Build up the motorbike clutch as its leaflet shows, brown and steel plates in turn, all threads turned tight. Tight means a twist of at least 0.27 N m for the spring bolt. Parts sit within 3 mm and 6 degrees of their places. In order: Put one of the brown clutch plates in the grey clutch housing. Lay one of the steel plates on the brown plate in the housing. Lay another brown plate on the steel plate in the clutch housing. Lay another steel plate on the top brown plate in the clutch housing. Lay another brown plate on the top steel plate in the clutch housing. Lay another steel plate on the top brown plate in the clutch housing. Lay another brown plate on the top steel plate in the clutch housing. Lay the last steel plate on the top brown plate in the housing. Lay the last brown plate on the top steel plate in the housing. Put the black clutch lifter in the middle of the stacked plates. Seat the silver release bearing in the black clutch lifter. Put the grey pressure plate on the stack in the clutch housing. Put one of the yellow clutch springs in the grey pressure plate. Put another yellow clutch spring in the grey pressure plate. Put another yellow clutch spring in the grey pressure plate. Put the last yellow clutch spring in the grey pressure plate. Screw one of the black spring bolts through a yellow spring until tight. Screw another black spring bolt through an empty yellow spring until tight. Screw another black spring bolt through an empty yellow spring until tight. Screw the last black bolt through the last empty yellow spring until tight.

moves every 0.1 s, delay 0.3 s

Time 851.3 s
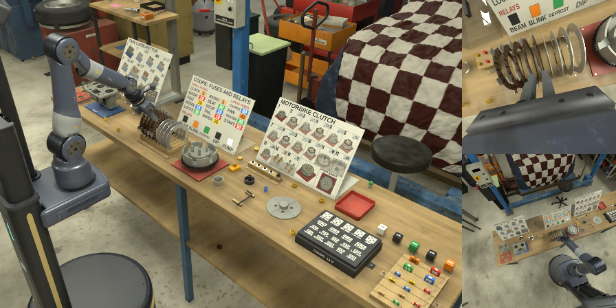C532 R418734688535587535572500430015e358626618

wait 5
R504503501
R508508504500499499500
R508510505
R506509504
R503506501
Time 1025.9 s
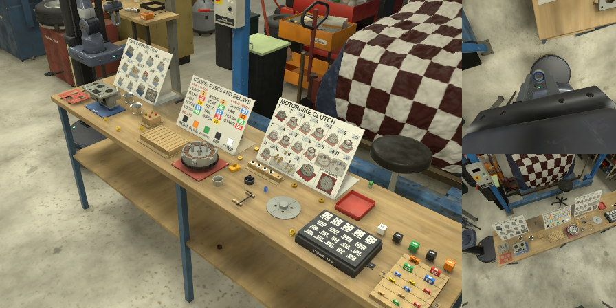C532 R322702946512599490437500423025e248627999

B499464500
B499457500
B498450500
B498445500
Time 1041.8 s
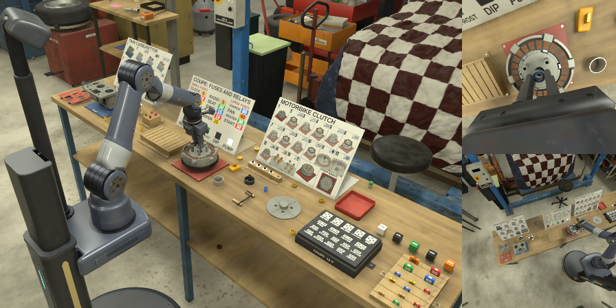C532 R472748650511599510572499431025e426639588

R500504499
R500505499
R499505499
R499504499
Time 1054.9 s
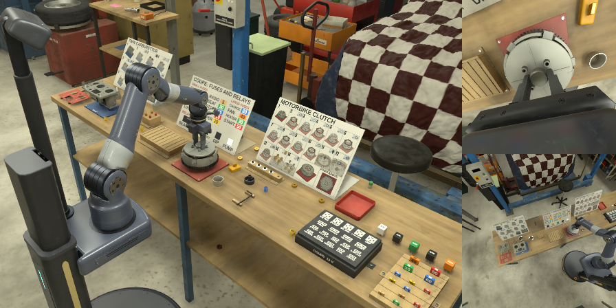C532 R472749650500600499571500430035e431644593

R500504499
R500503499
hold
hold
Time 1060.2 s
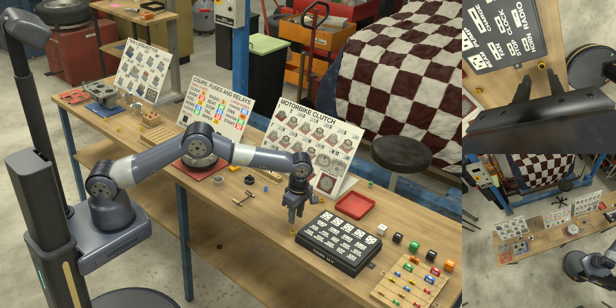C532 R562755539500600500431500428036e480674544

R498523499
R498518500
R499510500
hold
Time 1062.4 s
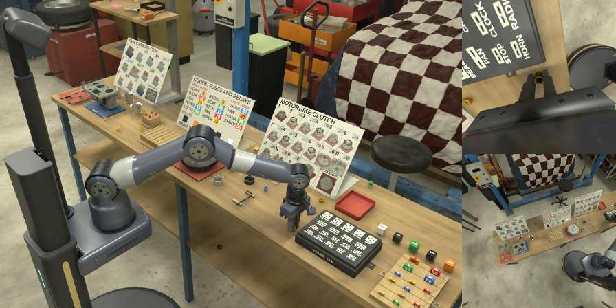C532 R560763538500600500430500428018e481676543

R468477534499491500500
R460485542499489501500
R457489545500488501500
R457490545500488501500
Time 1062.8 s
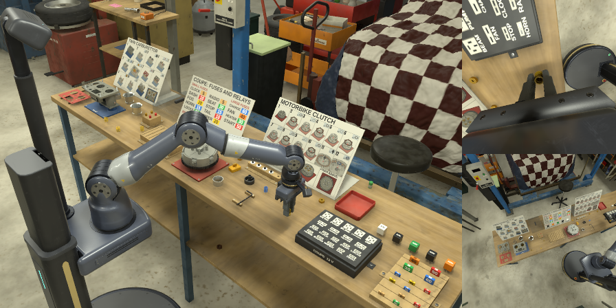C532 R554749545501600500435500424018e475666546

R458490544500488500500
R458490545500488500500
R457490545501488501500
R458490545501488501500
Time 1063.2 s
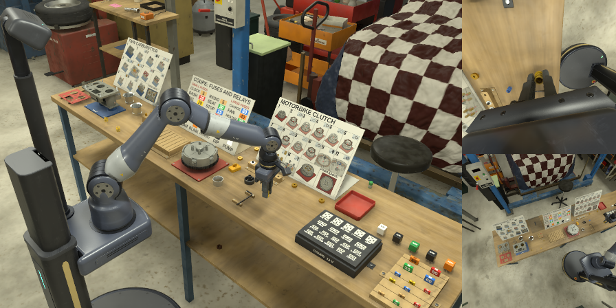C532 R538745562500600499448499415018e462650555

R458490544500488501500
R458490545500488501500
R458490545500488500500
R458490545500488500500
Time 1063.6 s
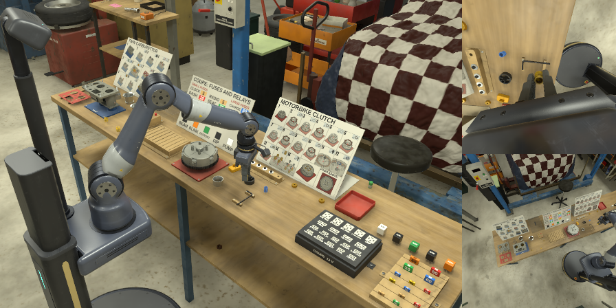C532 R518740584500600499467499406018e448641562

R458490544500489501500
R459490543500489501500
R463491539501489501500
R469493533501491501500
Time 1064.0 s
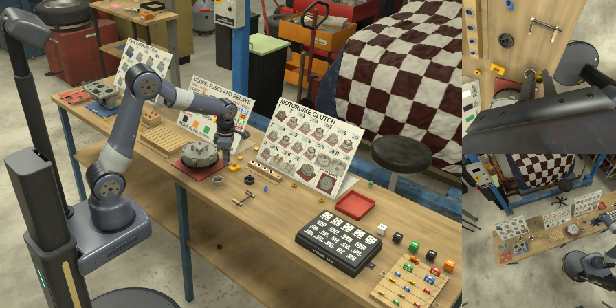C532 R499736604500600498485498401018e436635568

R482496519500495500500
R495498506
hold
hold
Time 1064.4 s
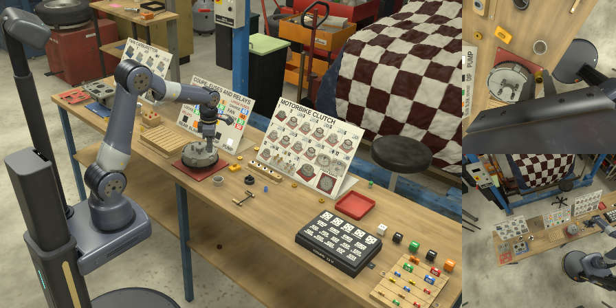C532 R484733620500600498500498400018e428633572

hold
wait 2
R501500498
hold
hold
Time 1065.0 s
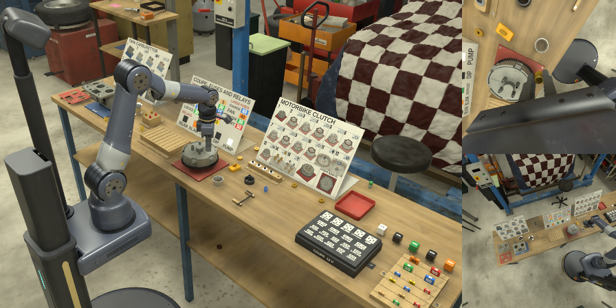C532 R484733621500600498500498400018e427633573

hold
B503503500
B510513501
B520525502
B528534503
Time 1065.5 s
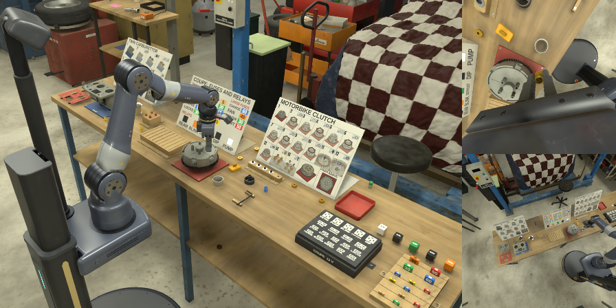C532 R484733621500600498500498400018e427633573

B532538504
B530537504
B523529502
B514517501
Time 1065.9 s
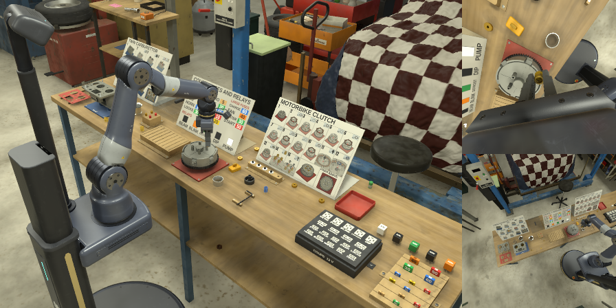C532 R482733633500600498500498400018e426633585

hold
hold
hold
hold
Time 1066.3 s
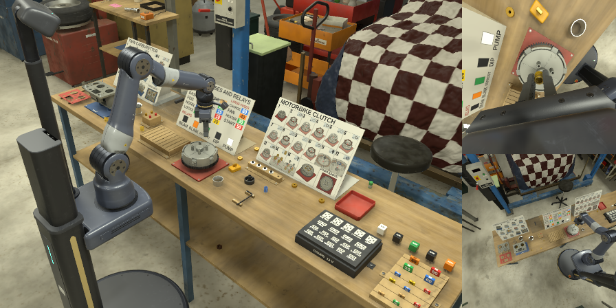C532 R480733651500600498501498400018e424633602

hold
hold
R499509499
R499519499501500500500
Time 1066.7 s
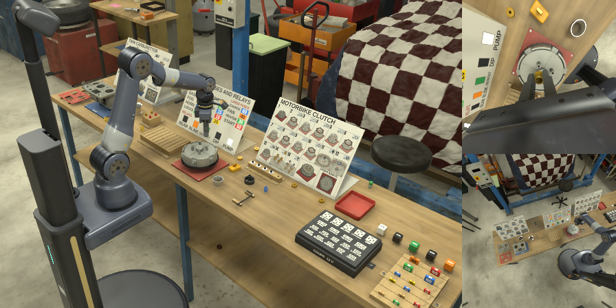C532 R480733650500600498501498400018e424633602

R500522499
R500519499
R499511499
R499503499
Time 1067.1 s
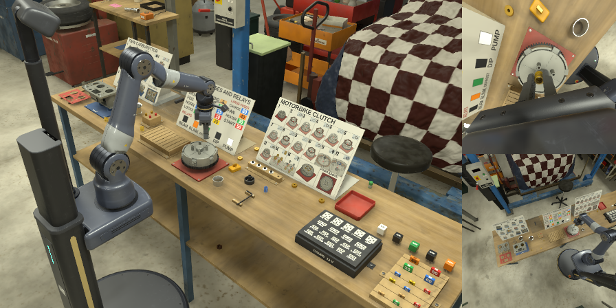C532 R480737650500600499501499400018e425634603

hold
hold
hold
hold
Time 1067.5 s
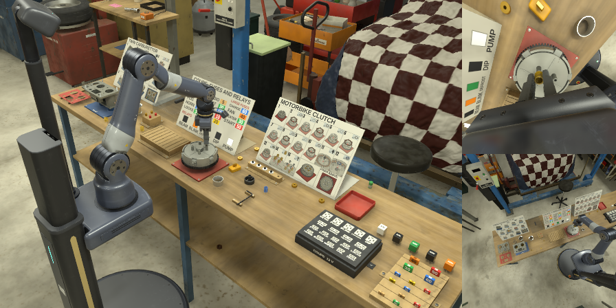C532 R480743650500600499501499400018e427635605

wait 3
R500501499500499501500
R501503500500499502500
R501504500
R500505499
R500505499
R500505499
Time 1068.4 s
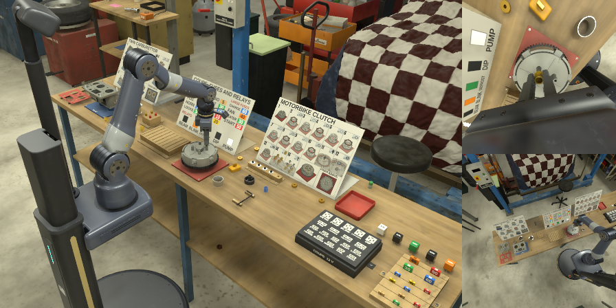C532 R480743650499600499502499400018e428636605

R500505499
R500505499
R499505499
R499505499
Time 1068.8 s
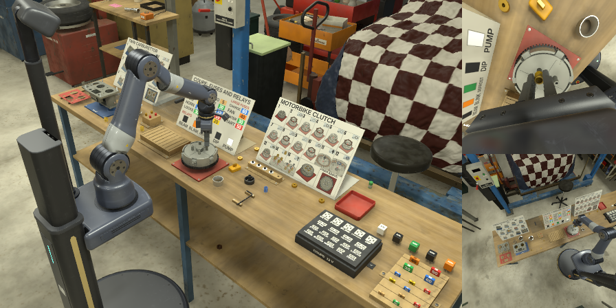C532 R480746650498600499502499400018e429637606

R500505499
R500505499
R500505499
R500505500
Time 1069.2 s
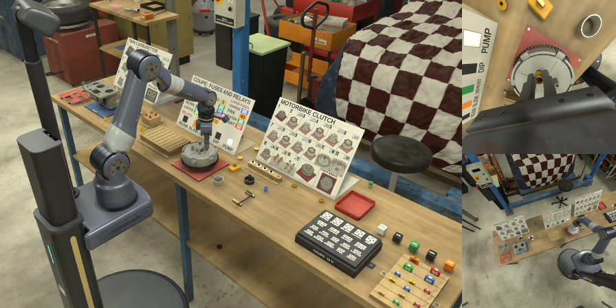C532 R480748650498600499502499400018e430637607

R500503500
hold
R500499499
hold
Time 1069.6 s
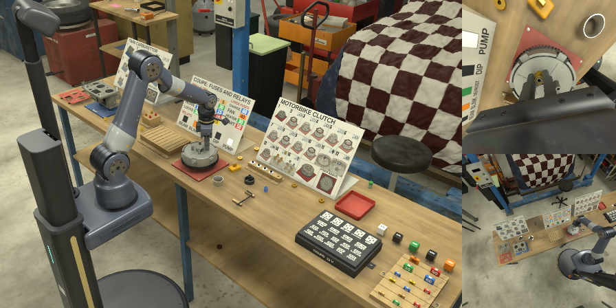C532 R480751650498600499502499400018e431638608

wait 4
R499500499500500500510
R499500499500500500507
hold
hold
hold
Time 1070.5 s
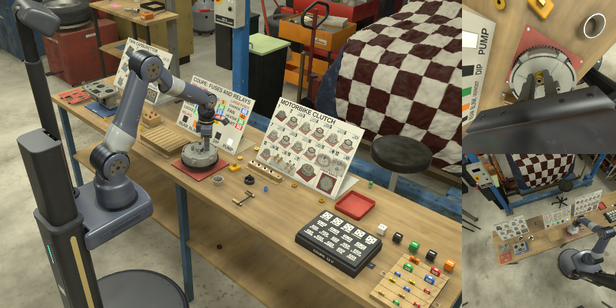C532 R480751650498600499502499400024e431638608

hold
R499486500
R495474502500498500504
R479477512501491500500
R462486524501483500503
R451491531500478500500
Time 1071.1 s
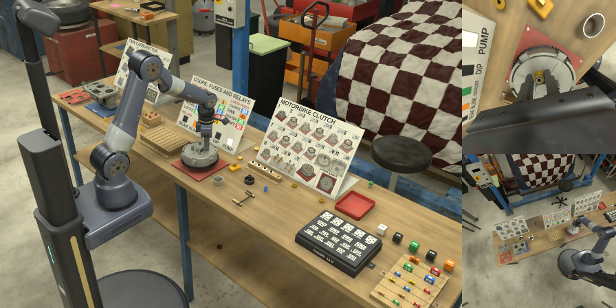C532 R480750650498600499502499400025e430637607

R448494532500477501503
R448496532501477501500
R447497532501476500500
R447497533501476500500
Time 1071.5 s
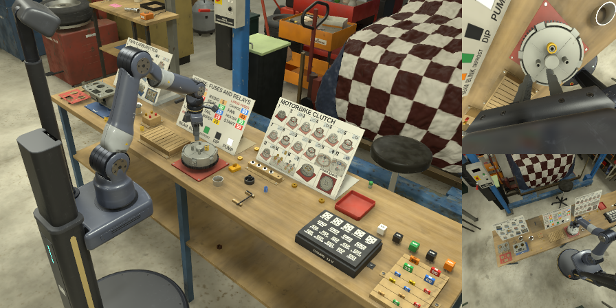C532 R465741660499600499525499403032e421634607

R448498533501476501500
R447499533501476501500
R447499533501476500500
R448499533501477500500
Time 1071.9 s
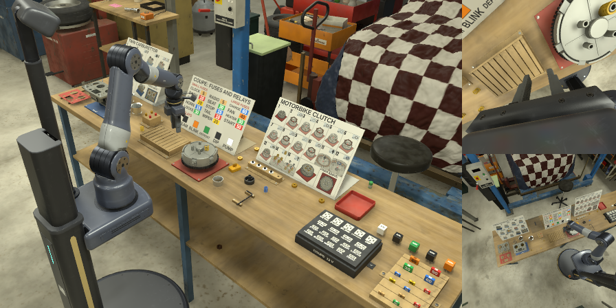C532 R445740673499600499554500416035e412633611

R448500533501476501500
R448501533501476501500
R448502533500476501500
R449505532500477500500
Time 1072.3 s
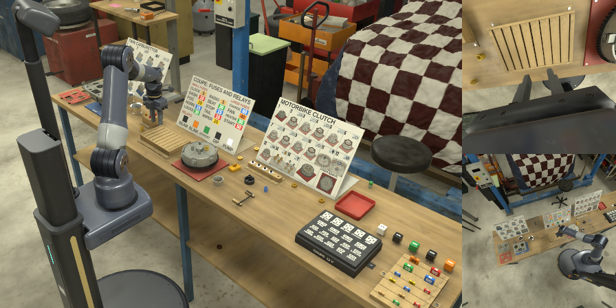C532 R419739689500600500583500444035e404636619

R449508532501477500500
R449510532501477501500
R450511531501477501500
R451513531501477500500
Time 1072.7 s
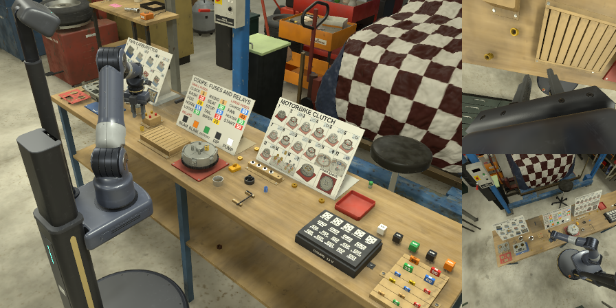C532 R396741704500600499597500478035e395642630

R455514529501479500500
R469518520501486501500
R484520510501493501500
R494512503
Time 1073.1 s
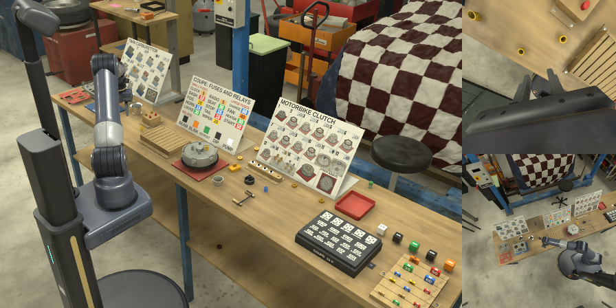C532 R373746719500600499599500513035e385654642

R499503500
hold
hold
hold
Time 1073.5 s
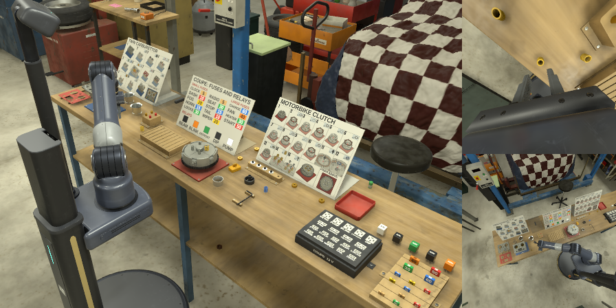C532 R363754725499600500596501527035e380662648

R502510502500500500496
R503522505500500500493
R503527505
R502525504
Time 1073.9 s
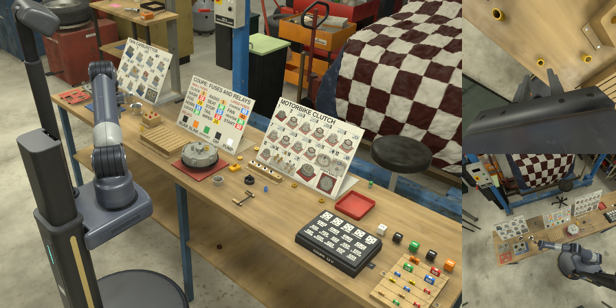C532 R364754725499600500596501527034e380662648

R501522501
R501518500
R500509499
hold
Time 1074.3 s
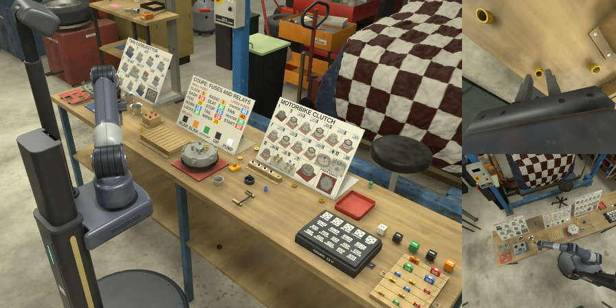C532 R365766727499600500596501527028e380668652

R500499499
hold
R501499499500500500472
hold
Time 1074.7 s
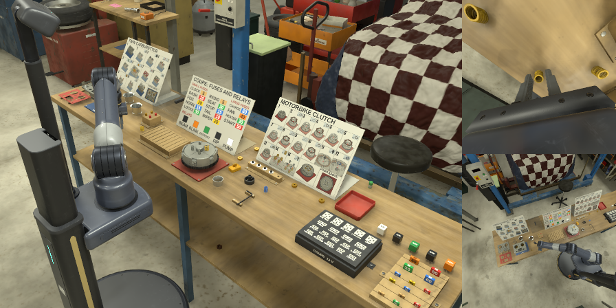C532 R365770727499600500596501527028e379671654

hold
R500499499
hold
hold
R500485499
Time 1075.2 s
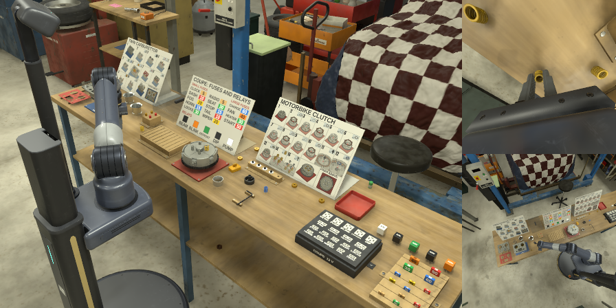C532 R365770727499600500596501527018e379671654

R500471499
R501463498
R504464496
R518467487500501500500
R533474478500502500500
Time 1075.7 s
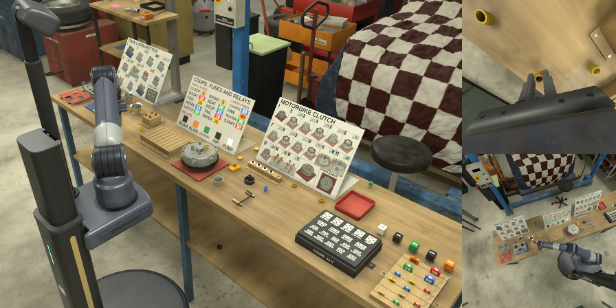C532 R365763728499600500596501527018e380668652

R545482471500503500500
R551490466500504500500
R552494465500504500500
R554494464499504499500
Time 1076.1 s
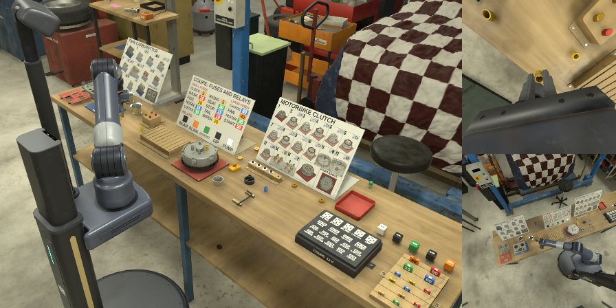C532 R372750723499600500597501525018e384657645

R553494465499503499500
R554494465500503499500
R555494464500504500500
R553493465499504500500
